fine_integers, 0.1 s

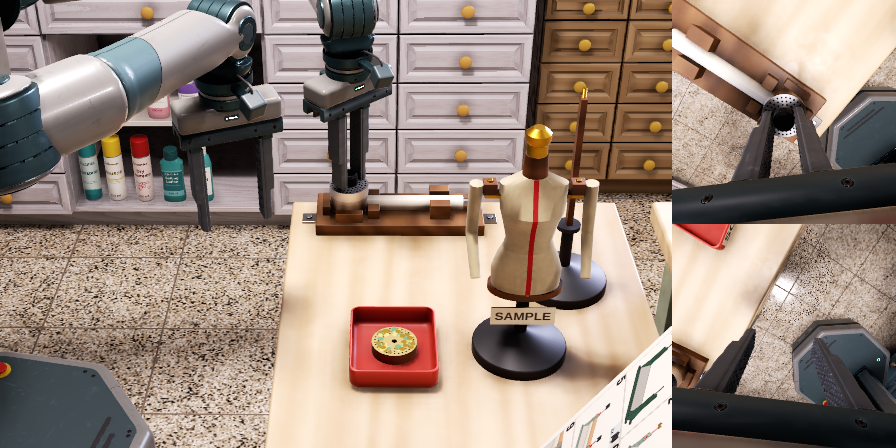R 555 -128 146, 0 0 -100, -84 -54 0, 70. L 656 100 81, 0 0 -100, -59 -81 0, 24. Camera 958 -1268 924, -19 81 -55, 98 22 -2
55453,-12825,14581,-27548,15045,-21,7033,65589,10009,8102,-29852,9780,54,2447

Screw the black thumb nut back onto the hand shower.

55454,-12822,14588,-27541,15038,-19,7033,65609,10055,8101,-29852,9766,48,3947
